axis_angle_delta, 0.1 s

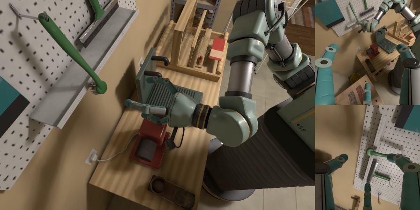R 623 -305 656, 62 -75 -22, -8 -33 94, 104, tips 0 -60 146, 52 30 147, -52 30 146. L 397 248 820, 30 -83 -48, -87 -44 22, 142, tips 0 82 147, 71 -41 147, -71 -41 147. Camera 692 -81 1046, -22 -43 -87, -90 44 1

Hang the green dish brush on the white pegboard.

done
